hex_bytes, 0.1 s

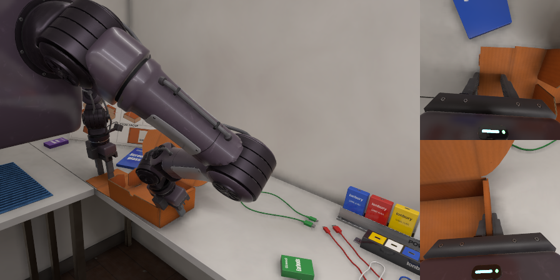R -46 567 851, 33 85 41, 78 -1 -62, 9. L -319 572 1054, 11 99 5, 78 -6 -62, 48. Base. Camera 1387, 3 37 93, 100 -8 0

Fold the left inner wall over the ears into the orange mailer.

800800800800800800FF080C7FA7DC7D68017FA91E800800800
